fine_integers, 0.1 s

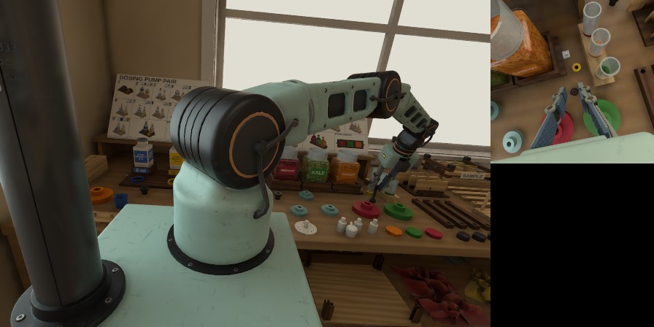R 562 -559 930, 40 0 -92, 1 -100 0, 28. Base. Camera -256 -11 1289, 94 -5 -35, -2 -100 8
56188,-55944,92962,-30743,-82,-6418,2755,0,0,0

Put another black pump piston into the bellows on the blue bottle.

56177,-55941,92952,-30741,-78,-6416,0,2,-3,0
